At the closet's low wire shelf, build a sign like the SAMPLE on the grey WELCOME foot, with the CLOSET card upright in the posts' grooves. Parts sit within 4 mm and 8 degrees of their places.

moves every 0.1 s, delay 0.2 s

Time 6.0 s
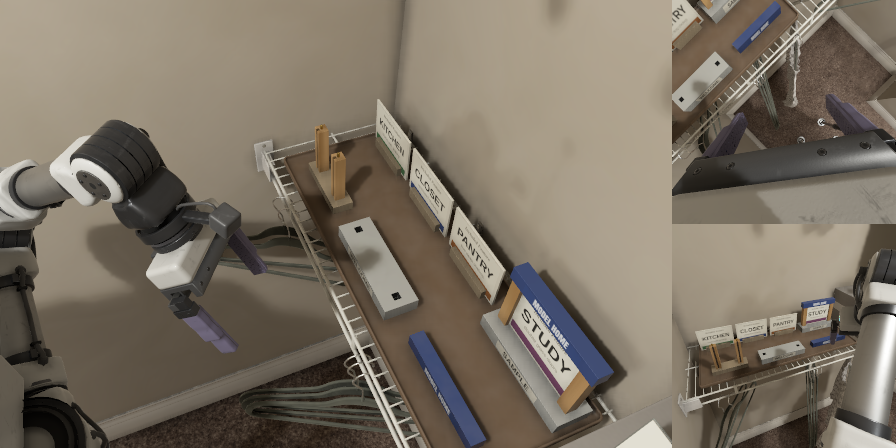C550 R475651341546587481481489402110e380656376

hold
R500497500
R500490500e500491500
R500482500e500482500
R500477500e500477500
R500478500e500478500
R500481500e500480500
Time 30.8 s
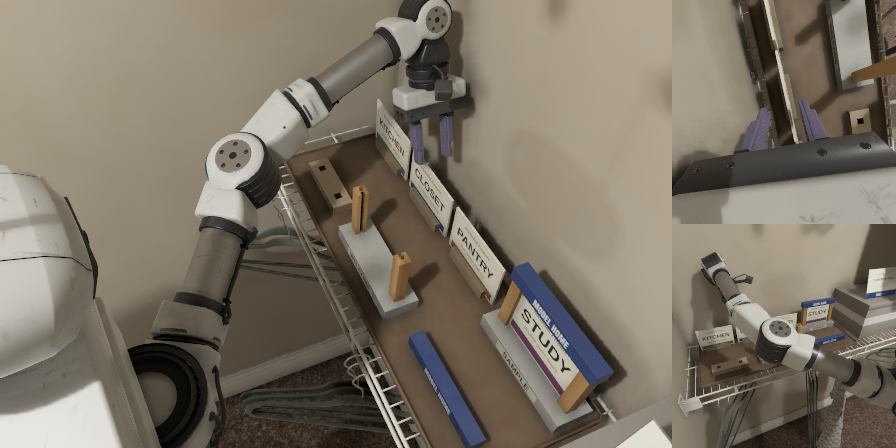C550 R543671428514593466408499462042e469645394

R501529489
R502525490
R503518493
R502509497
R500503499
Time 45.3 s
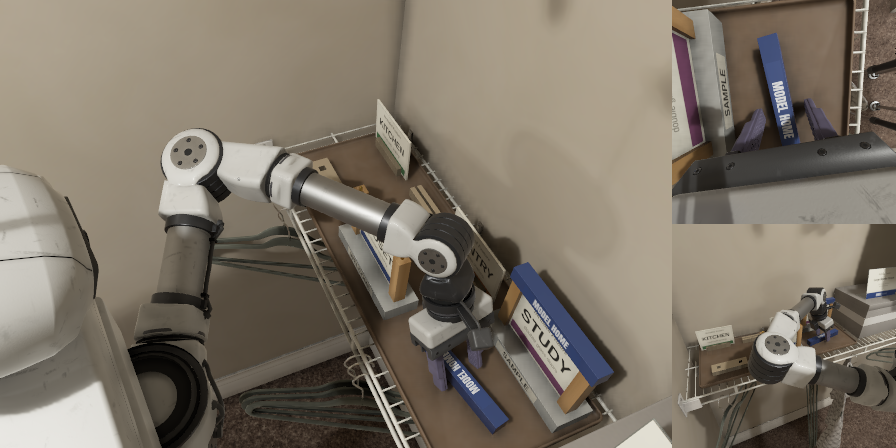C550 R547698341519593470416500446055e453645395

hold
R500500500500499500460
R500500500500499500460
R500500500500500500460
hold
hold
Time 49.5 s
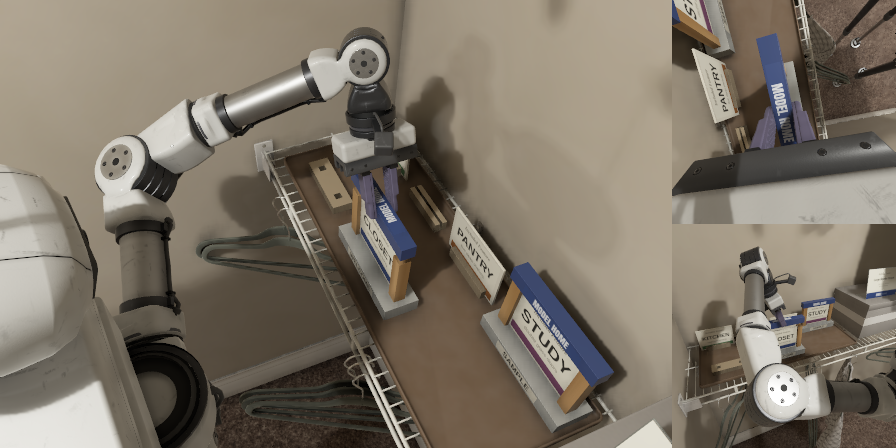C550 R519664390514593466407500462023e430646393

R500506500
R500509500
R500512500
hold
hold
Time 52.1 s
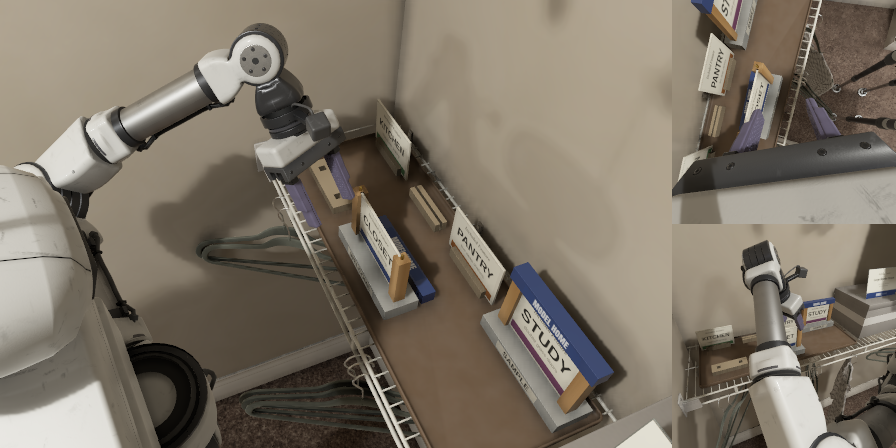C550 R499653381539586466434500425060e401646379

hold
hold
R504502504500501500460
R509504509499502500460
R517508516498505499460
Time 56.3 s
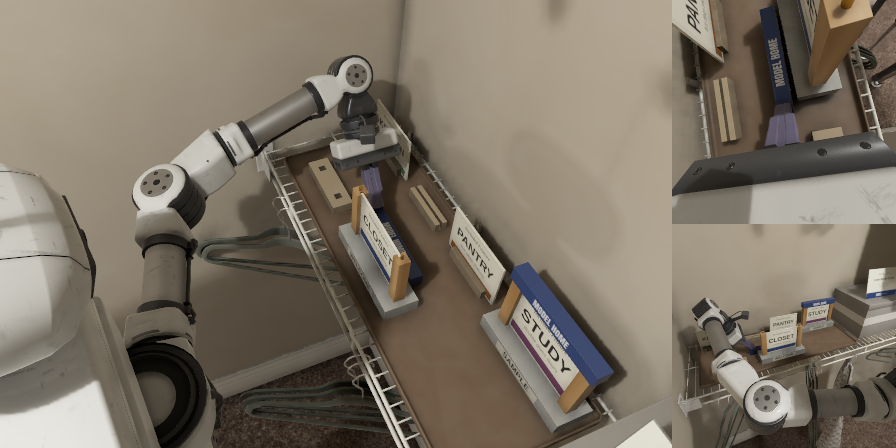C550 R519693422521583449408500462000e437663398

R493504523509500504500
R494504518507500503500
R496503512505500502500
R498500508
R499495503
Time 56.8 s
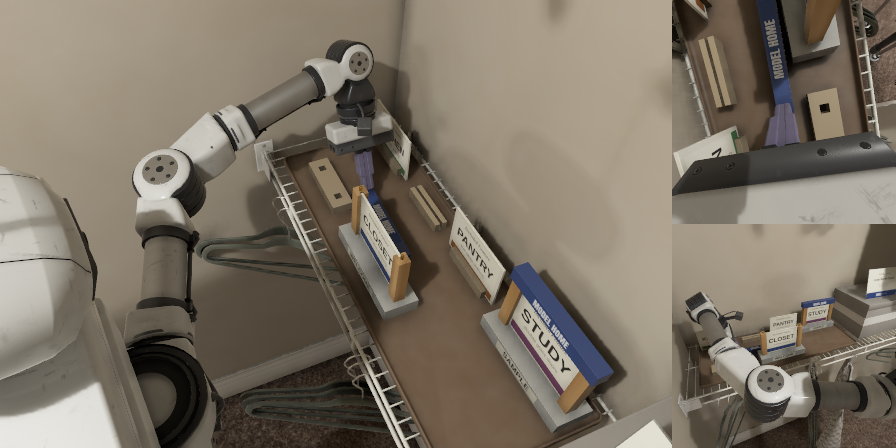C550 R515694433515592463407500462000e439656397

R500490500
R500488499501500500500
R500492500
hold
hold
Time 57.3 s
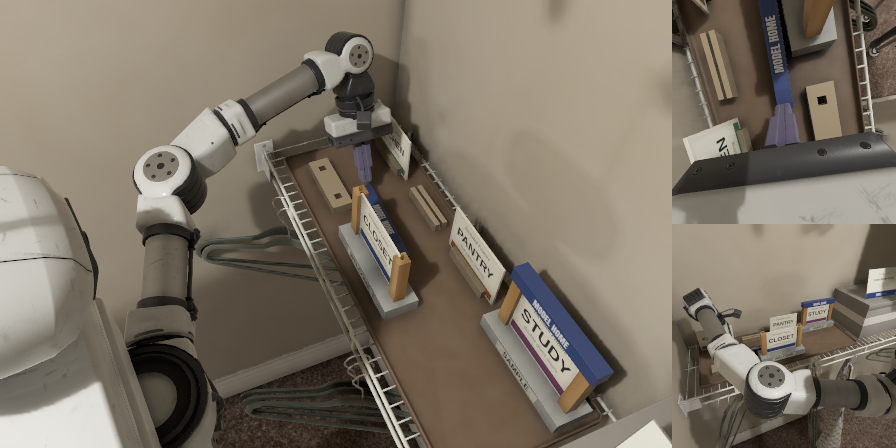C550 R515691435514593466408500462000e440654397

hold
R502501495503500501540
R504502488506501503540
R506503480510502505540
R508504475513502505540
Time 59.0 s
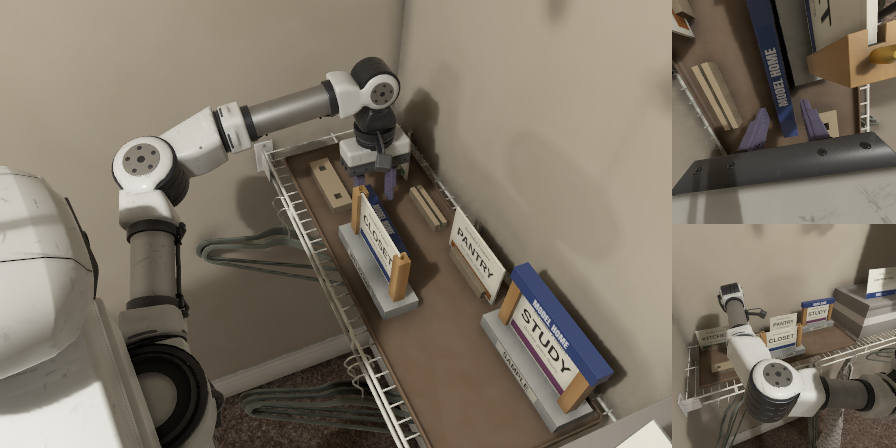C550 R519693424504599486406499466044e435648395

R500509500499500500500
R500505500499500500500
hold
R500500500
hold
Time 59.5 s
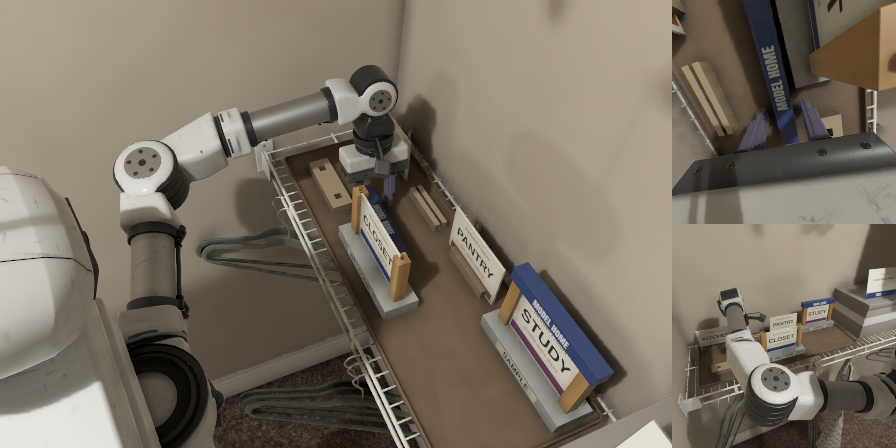C550 R518697424505599485406499466044e434650395

R500500500500500500460
R500500500500500500460
R500500500500500500460
R500500500500500500464
hold
hold
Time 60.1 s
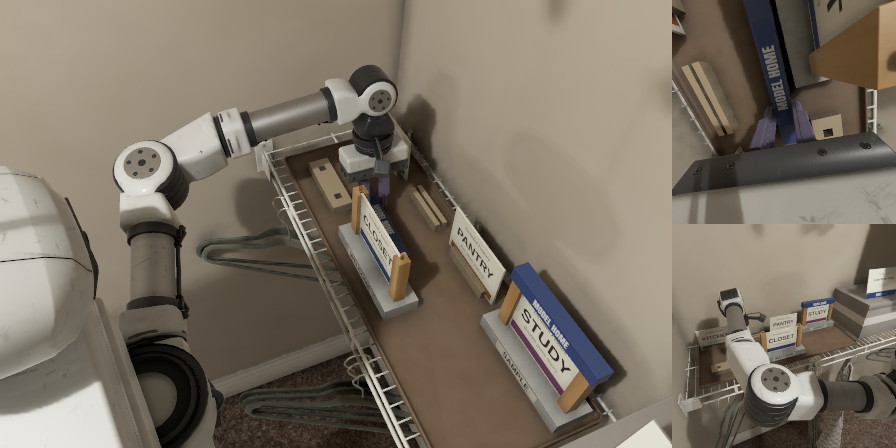C550 R518697424505599485406499466024e434651395

hold
R500498500
R500496500501500499500
R501494500502500497500
R501494501502500494500
R501494501503499489500e480502496
R501494501505499485500
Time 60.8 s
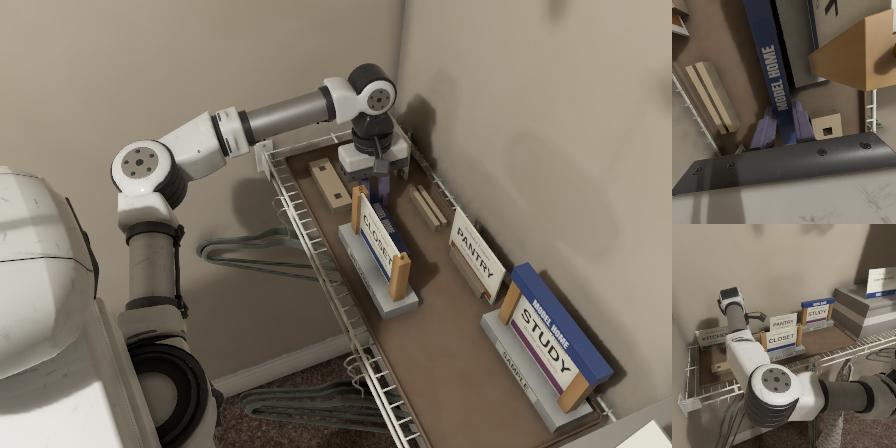C550 R519695424507599486406502466023e433650395

R501495501506499483500
R502497501506499482500
R502498501506499482500
R502498501507499482500
R502498501507499482500
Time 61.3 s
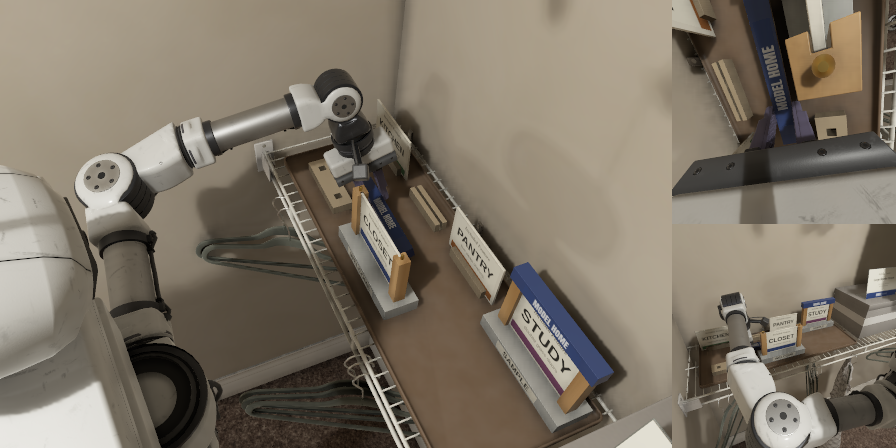C550 R520693424533594496411530466023e419655392

R502499501506499483500
R502500501506499483500
R501501501507499483500
R501501502507499483500
R502501502506499484500
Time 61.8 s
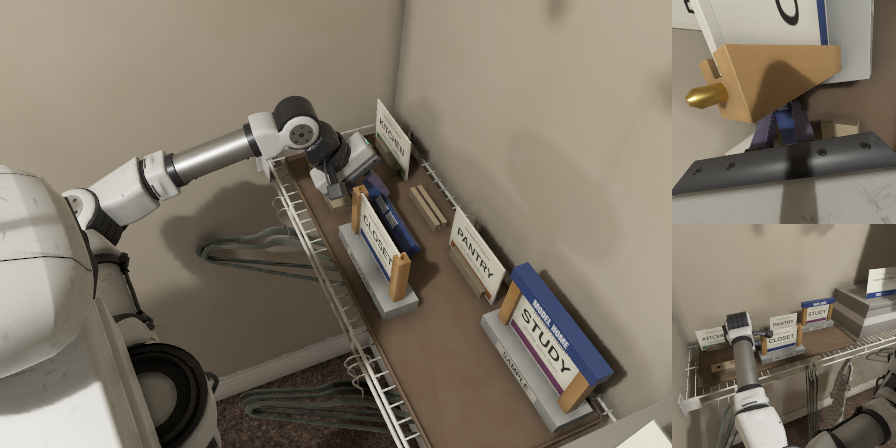C550 R521693425561579508426560470023e404669386

R502502501505499488500
R501503500503500491500
R500502500502500495500
R500502501
R500501500
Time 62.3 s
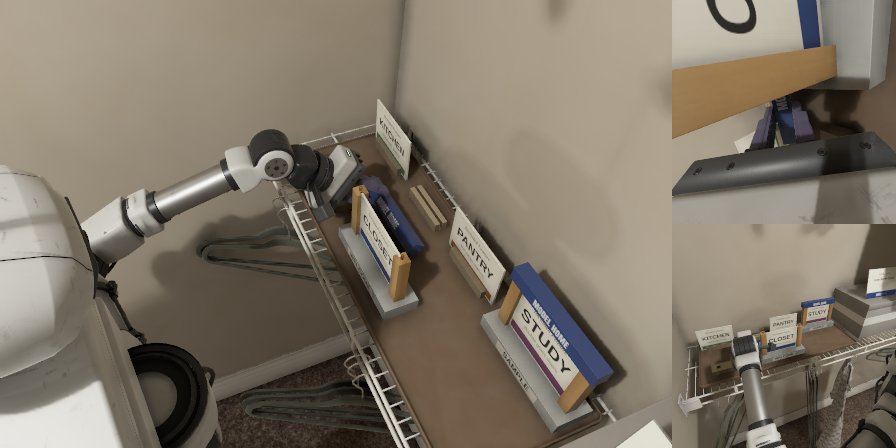C550 R522694425579559516445580476023e397685380

hold
hold
hold
R500502500
R500504500
R500505500
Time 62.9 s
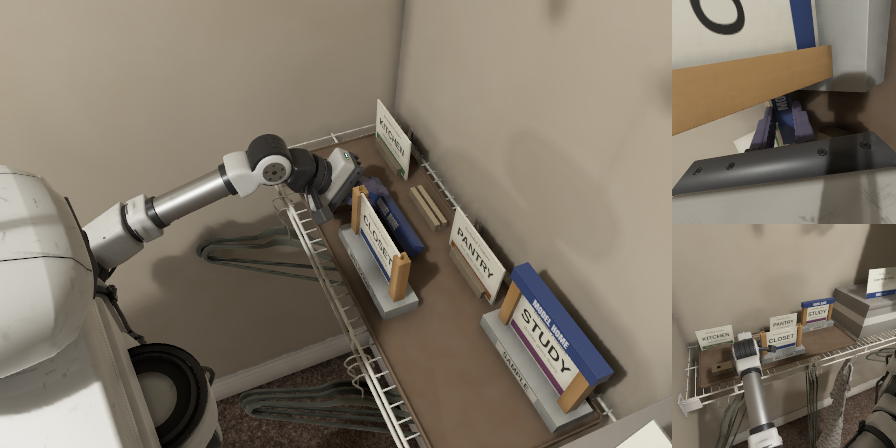C550 R522695425580558516446581477023e396686380

R500505500
hold
R500502500
hold
hold
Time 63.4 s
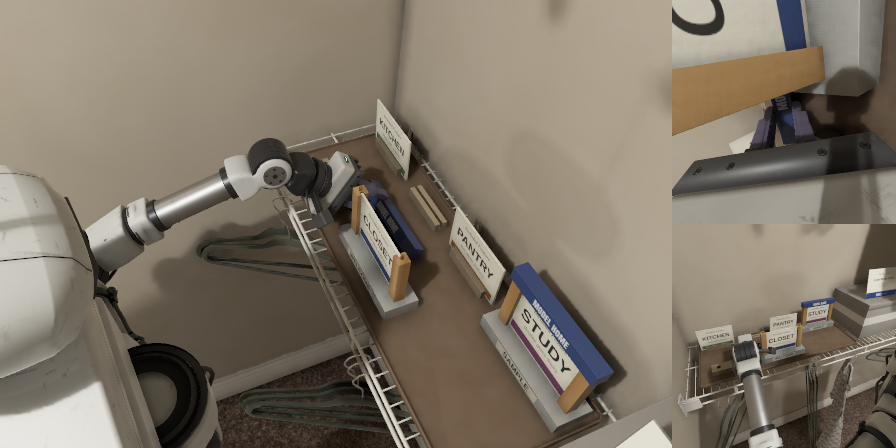C550 R522697425580558516446581477023e396687380

hold
R500500500500500500510
R500500500500500500506
hold
hold
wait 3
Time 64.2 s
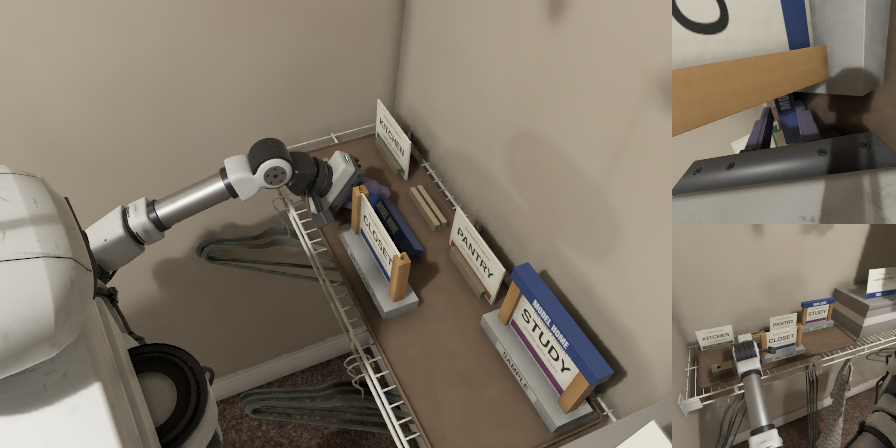C550 R522696425580558517446581478031e396687380

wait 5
R499502500
R498501500
R496500499
R495499499
R495497499
R495496499
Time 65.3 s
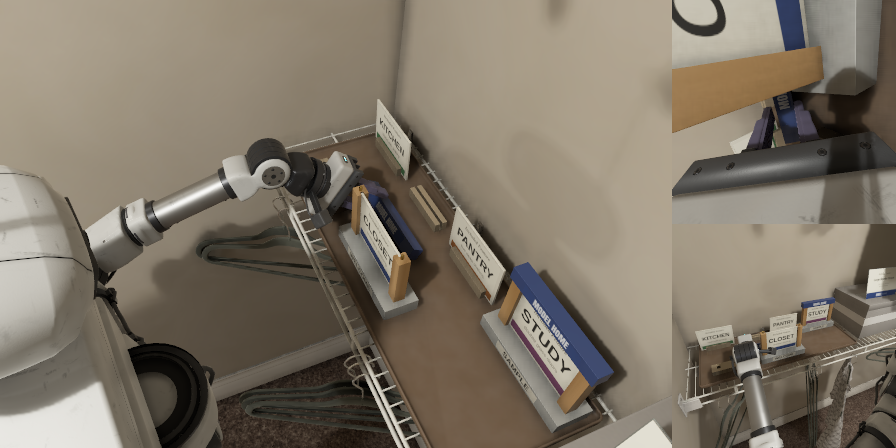C550 R521696425580558517446581477029e396687379

R493495498
R491493498
R490493498
R490494498
R493495499
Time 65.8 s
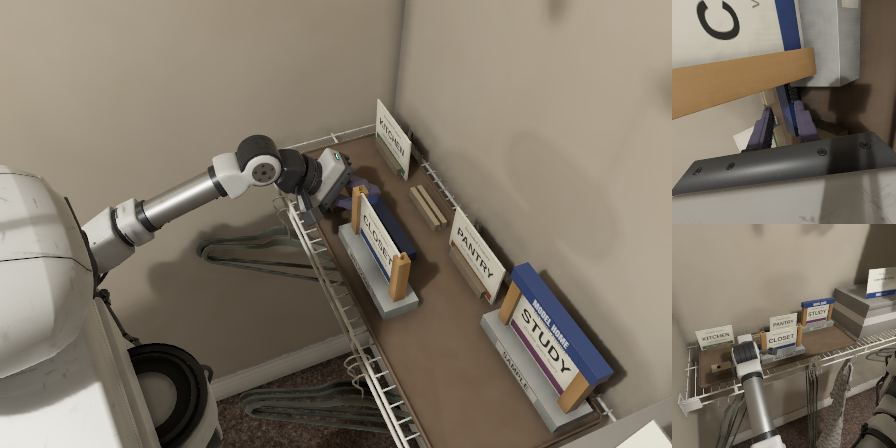C550 R517694424580558517446581477029e393687377

hold
hold
R500500500
hold
R499497499498500502526
R497493498496501505500
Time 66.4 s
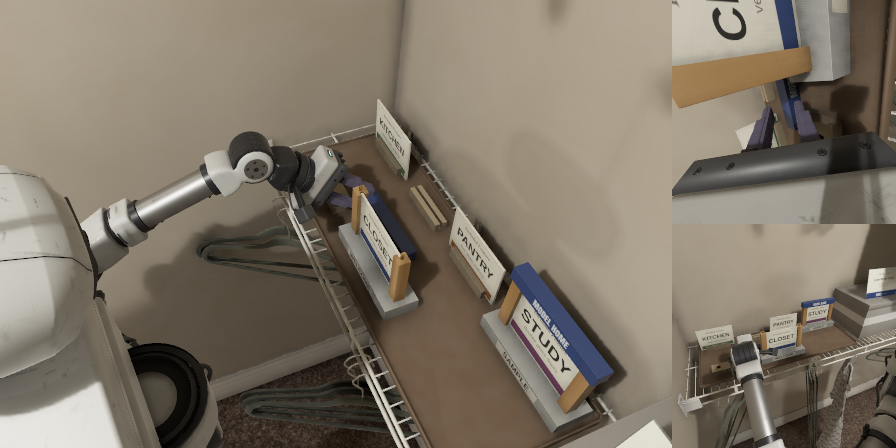C550 R515692424580558516446581477029e392686376

R496488498492502511500
R495485498487502519500
R497483500484503523500
R500483502483503524500
R504486505483503525500
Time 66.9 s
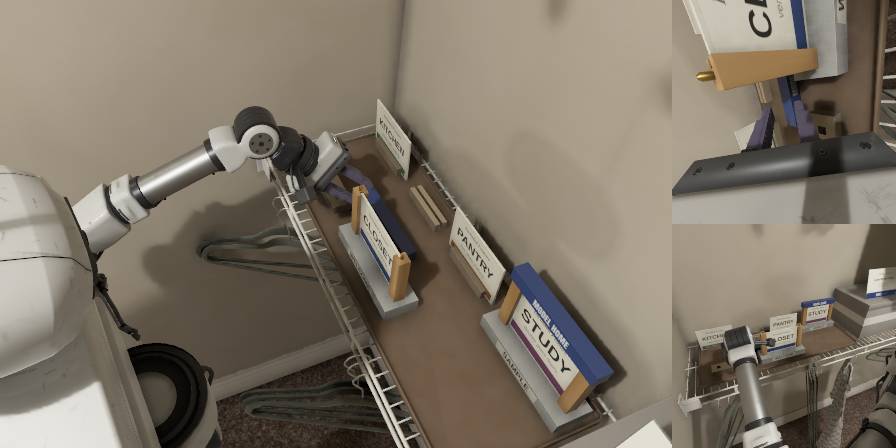C550 R513687423569572507433567469029e396674381

R508492508483503525500
R511501509483503524500
R513509509484503524500
R511513506488502518500
R507513501494501510500
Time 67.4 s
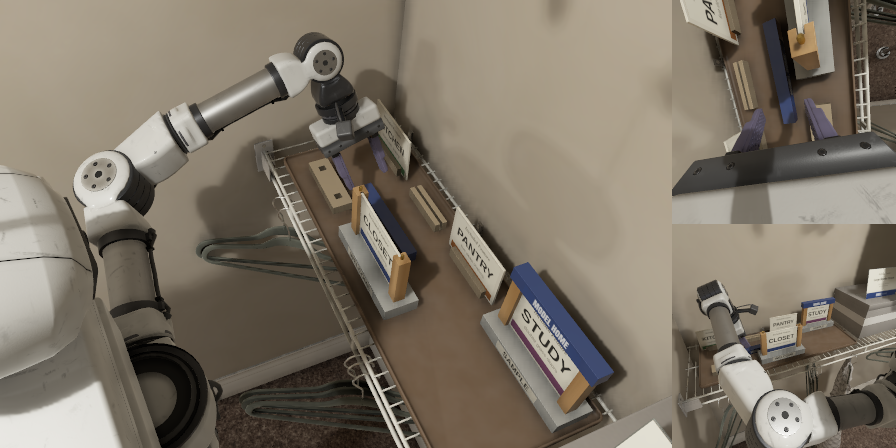C550 R515681426531592477411519459055e424651393

R502510499
R500505499
hold
hold
hold
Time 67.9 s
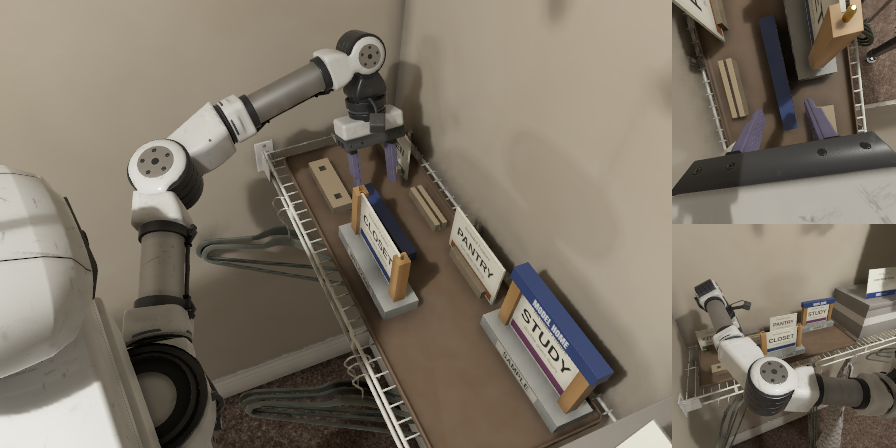C550 R519686427514593465408499460055e439651396

hold
R501506499
R502512496
R503521493500499499500
R503526491
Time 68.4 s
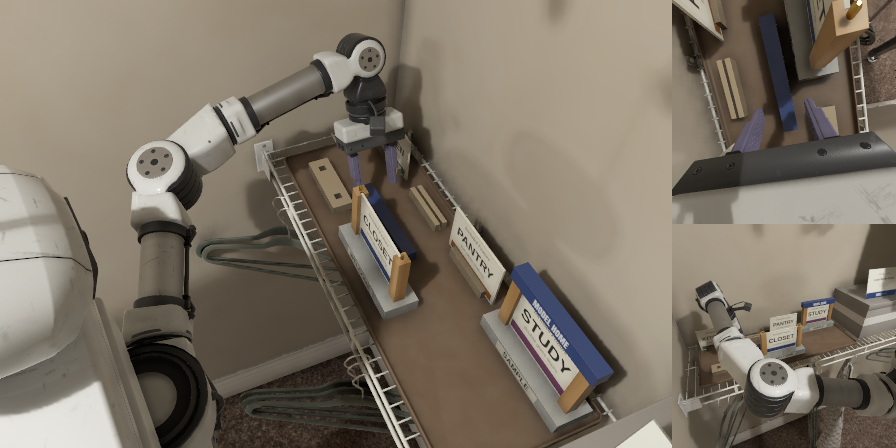C550 R519688427514593466408499460055e439651396

R503522492
R503515494
hold
R500502499
R500500500
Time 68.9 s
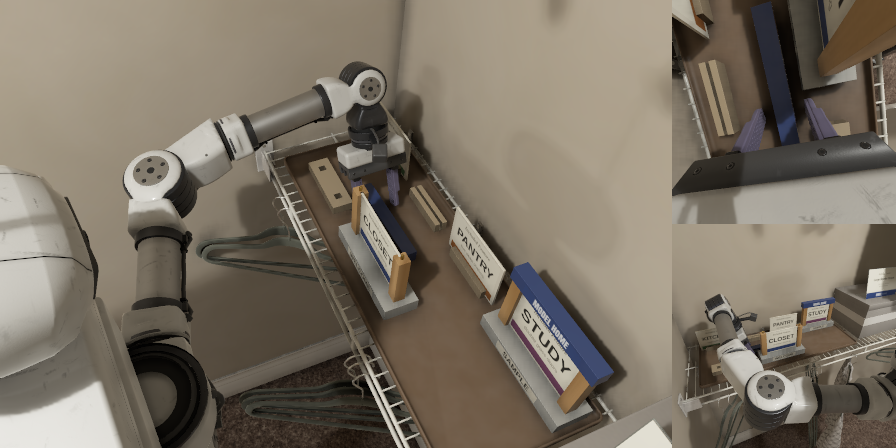C550 R521698423515593466409500459055e436657397

hold
R500500500500500500460
R500500500500500500460
R500500500500500500460
R500500500500500500460
R500500500500500500464
hold
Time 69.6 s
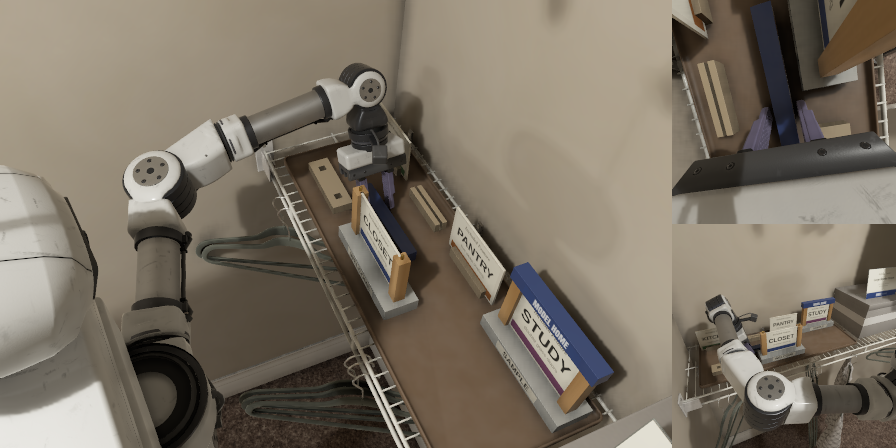C550 R521698423515593466409500459029e436657397

R500499500
R500493500
R500484500
R499469500e504481497
R499455498
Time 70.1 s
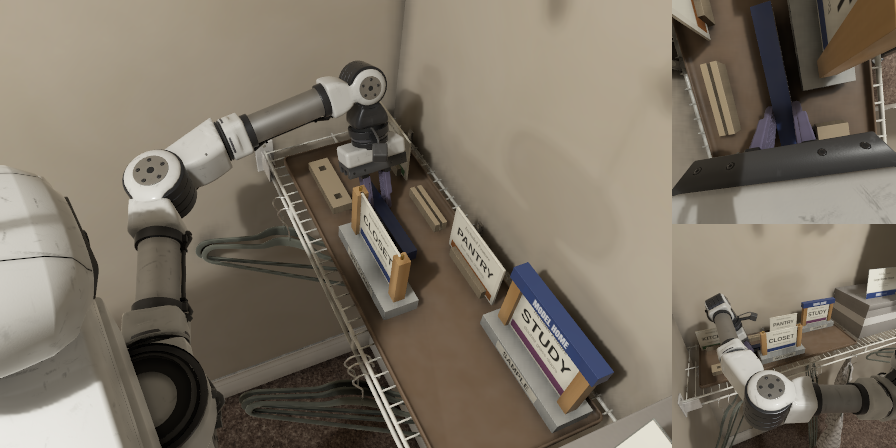C550 R521696423515593466409500459023e436657397

R501448494
R504450488500501500500
R502455472
R498461457500501500500
R495470455500501500500
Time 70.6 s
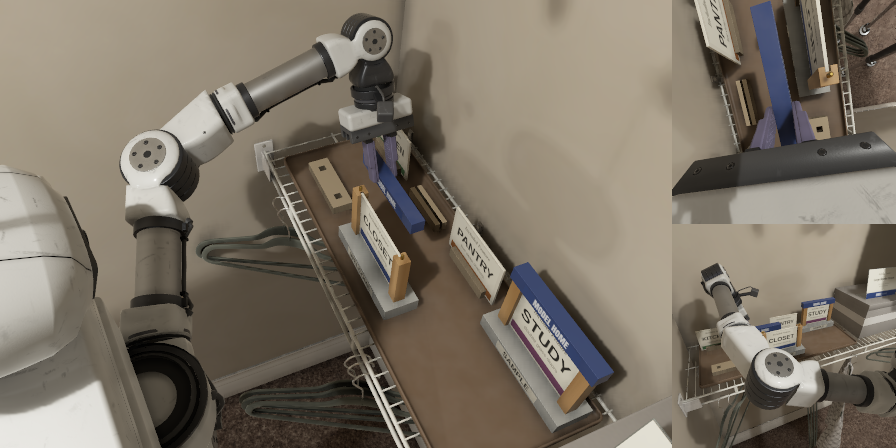C550 R522672419515593466408500460023e439645394

R495481462e486486491
R496493476
R498500488
R500502495
R500502499
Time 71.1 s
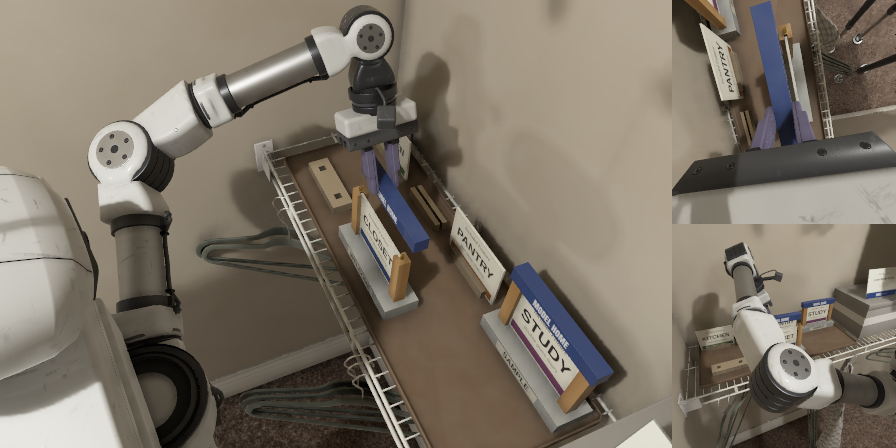C550 R520661400514593466408500461023e432636390

R500502500
hold
hold
hold
R495501498
R491501497500501500500
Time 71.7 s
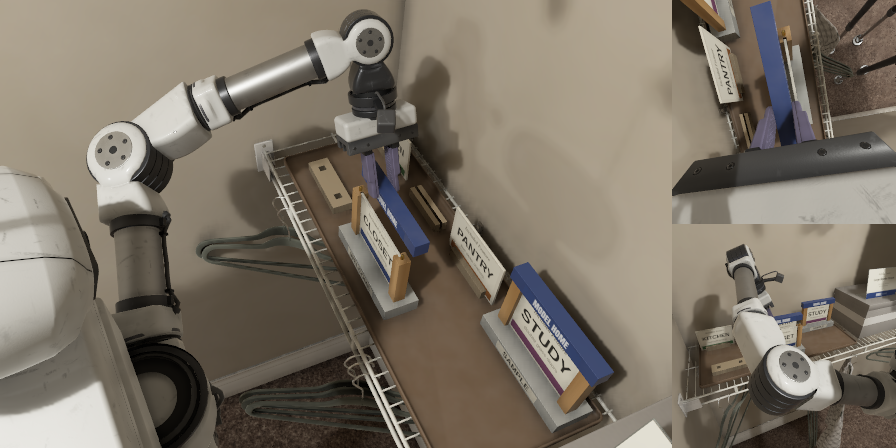C550 R520662400515593466408500461023e431637390

R490502496
R491502496
R494503498499500500500
R497503499
R499504499
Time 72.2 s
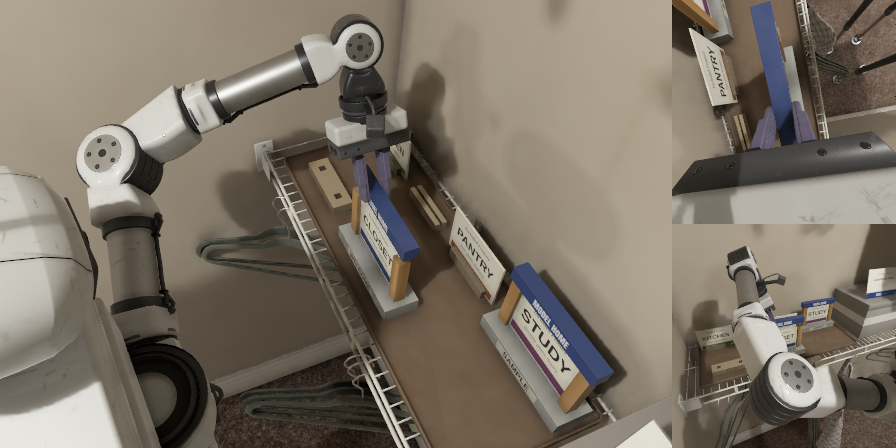C550 R516663398514593466408500462023e427638389

R500505500
R500507500
R500507500
R500507500
R500507500
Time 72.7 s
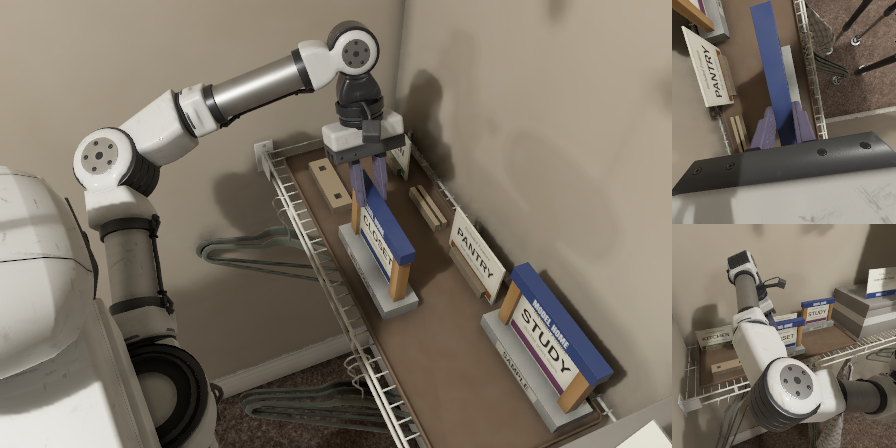C550 R515666398514593465408500462023e426639390

hold
hold
R501506501500500501500
hold
R500506500500500501537
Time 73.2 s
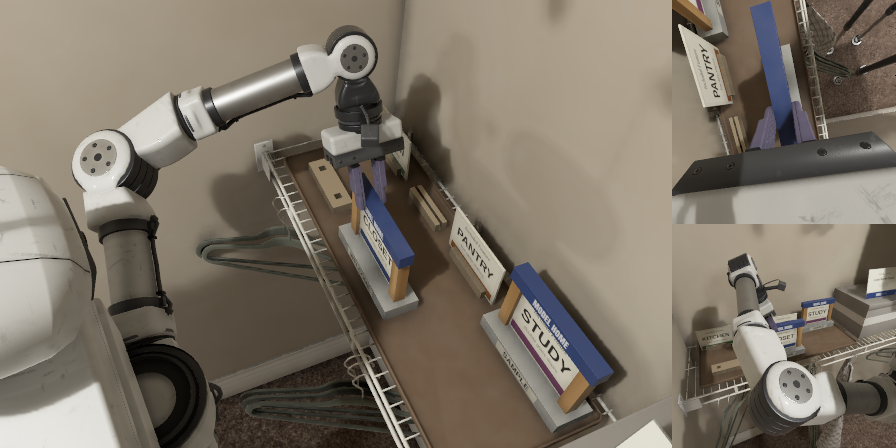C550 R515667398515593465408500462023e426640390

hold
hold
hold
R501505500
hold
R500499500
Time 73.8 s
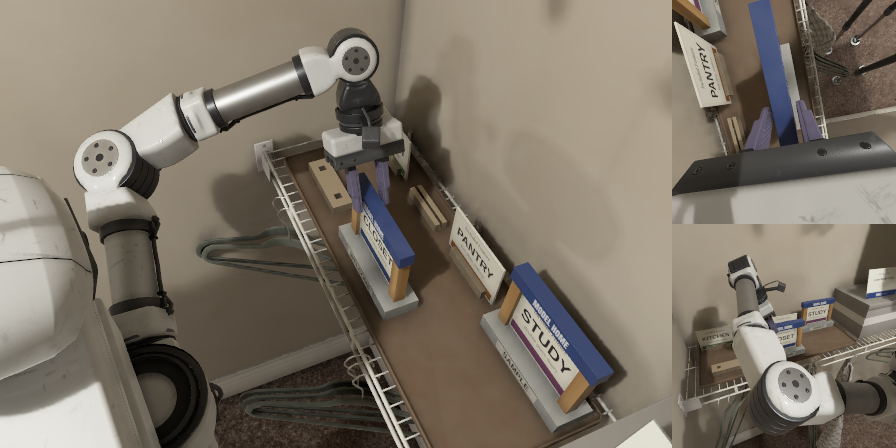C550 R515668398514593465408499462041e426641390

hold
R500499500
R500494500
R499488499500499499500
R494479497499494498500e492489493
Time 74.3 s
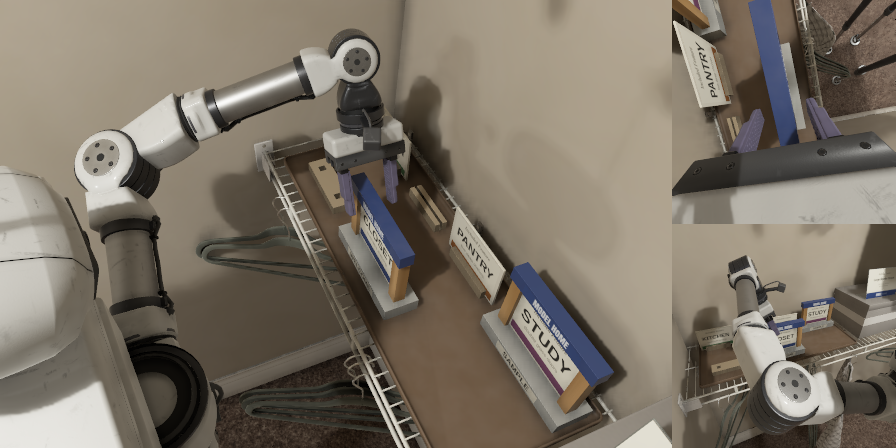C550 R515668398514593465408499462060e426641390

R487472493497489498500e482486488
R475472488495482496500e465490482
R466477484493477495500e449497475
R463486484492476495500e446502471
R467493486493479495500e452506471
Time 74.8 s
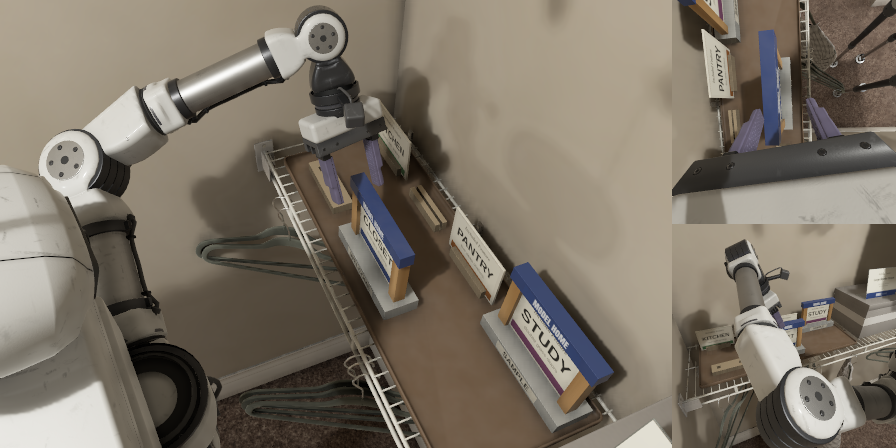C550 R508656394526590465418501443060e418636385

R476498490495486497500
R485499494498493499500
R493500498
hold
R500501500499500500500
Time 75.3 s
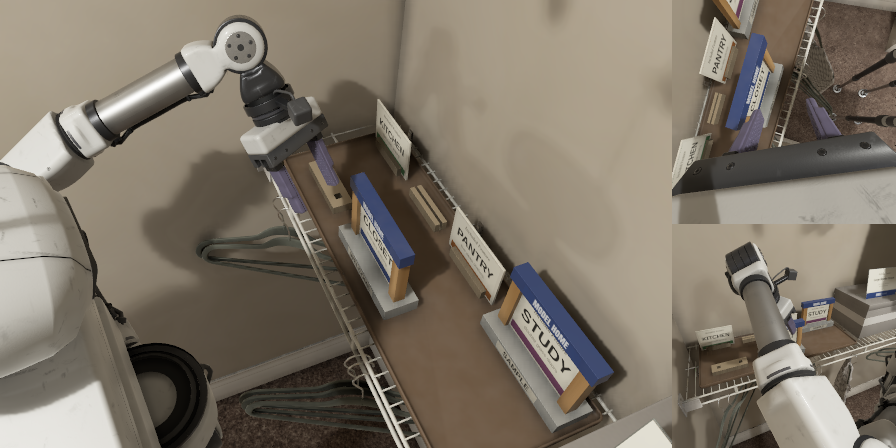C550 R494653388540585467436500423060e396638372

hold
hold
hold
hold
hold
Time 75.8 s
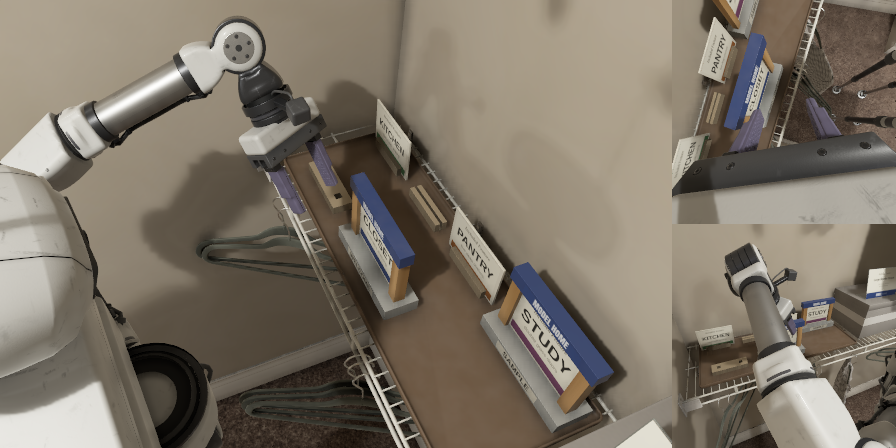C550 R494653388540585466436499423060e396638372

hold
hold
hold
hold
hold
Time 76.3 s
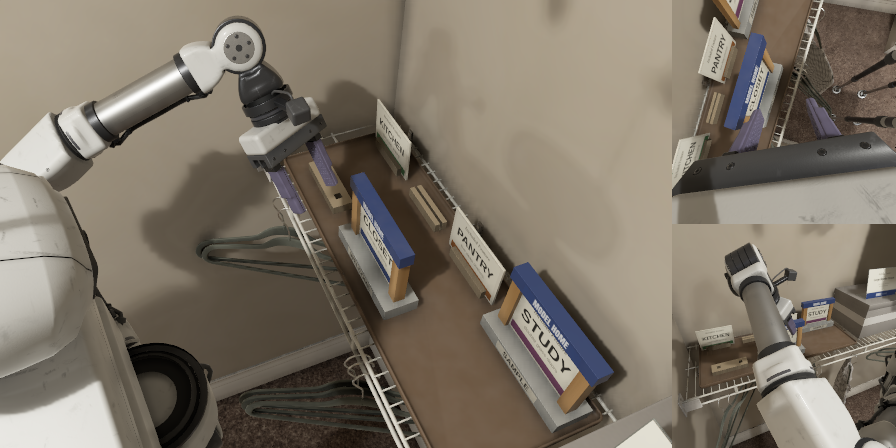C550 R494653388540585466436499423060e396638372

done
